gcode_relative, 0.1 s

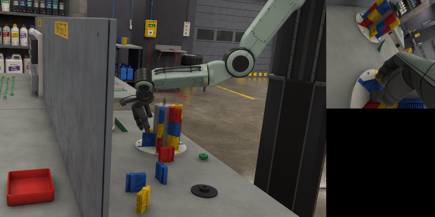R 248 -509 102, -29 17 -94, -56 -83 2, 33, tips 20 30 149, 30 82 150, 8 82 150, -13 48 79. Base. Camera 1351 322 510, -81 -55 -23, -57 82 7

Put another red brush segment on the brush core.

G91 G1 X22.3 Y7.6 Z3.6 A0.1 B-0.1 C0.4 S33.6
